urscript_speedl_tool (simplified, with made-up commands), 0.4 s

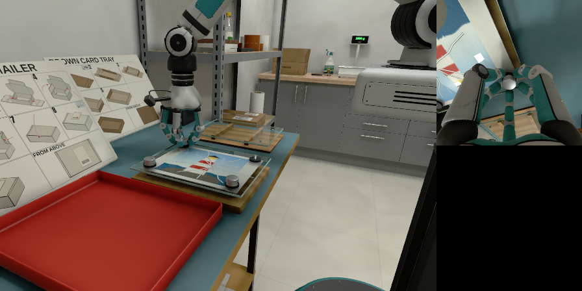R -90 250 734, 0 100 0, 22 0 98, 35, tips 0 -25 146, 24 -8 147, 15 20 146, -15 21 146, -24 -8 147. Base. Camera 315, 1 34 94, 100 -3 0

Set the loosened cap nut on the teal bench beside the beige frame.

speedl(in_tool([0.000, 0.000, 0.001, 0.00, 0.00, 1.53]), a=5)
rq_move(208)
set_thumb([0.000, 0.009, 0.000])
set_index([-0.012, 0.004, 0.000])
set_middle([-0.007, -0.006, 0.000])
set_ring([0.003, -0.008, -0.001])
set_little([0.010, 0.004, 0.000])
set_base([0.000, 0.000, 0.000])
